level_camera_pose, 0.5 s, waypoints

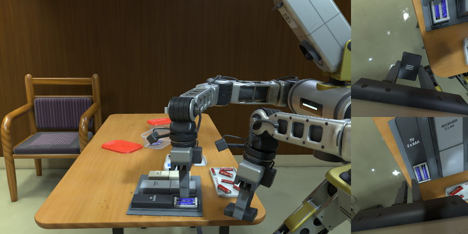R 23 367 733, 3 100 -6, 18 5 98, 12. L 152 370 651, -21 98 2, 48 9 87, 45. Base. Camera 438, 0 23 97, 100 0 0
R506592433503600494518505598012 L538593413479598502548509587045 B500500500

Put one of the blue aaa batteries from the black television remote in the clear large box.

R507592432500600500506500600012 L540593410480598502551509586035
